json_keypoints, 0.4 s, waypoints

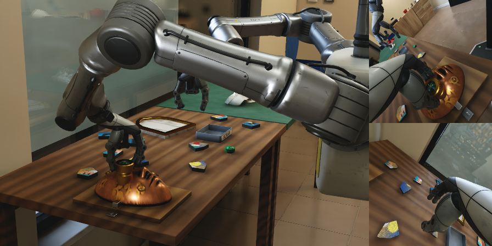R 563 -331 989, 0 0 -100, 100 -10 0, 58, tips 13 14 134, 26 88 135, 6 87 136, -11 43 72. L 613 30 914, 1 0 -100, 42 91 0, 56, tips 13 -15 134, 26 -87 136, 7 -87 135, -11 -43 71. Base. Camera 46 1140 1389, 33 -90 -28, -94 -35 2
{"right": {"points": [562.5, -331.2, 1108.7, 523.9, -327.6, 988.7, 601.1, -335.1, 988.7], "thumb": [12.6, 13.7, 133.6], "index": [25.7, 87.8, 135.4], "middle": [6.4, 87.3, 135.8], "ring": [-10.8, 43.4, 71.6]}, "left": {"points": [611.4, 29.8, 1034.2, 628.7, 64.0, 914.3, 596.9, -5.0, 914.1], "thumb": [12.7, -14.6, 133.9], "index": [25.8, -87.0, 135.5], "middle": [6.6, -86.6, 135.2], "ring": [-11.2, -43.3, 71.5]}, "base": [0.0, 0.0, 0.000]}

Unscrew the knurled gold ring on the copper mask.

{"right": {"points": [562.3, -331.4, 1108.5, 523.5, -327.8, 988.5, 601.0, -335.3, 988.5], "thumb": [13.0, 13.5, 133.6], "index": [25.7, 87.9, 135.4], "ring": [-10.8, 44.1, 71.2]}, "left": {"points": [612.9, 31.3, 1032.3, 649.9, 40.8, 912.4, 576.3, 22.5, 912.2], "thumb": [13.1, -14.0, 134.0], "index": [25.8, -86.8, 135.5], "middle": [6.4, -87.3, 135.3], "ring": [-11.2, -43.3, 71.2]}, "base": [-0.2, 0.1, 0.000]}
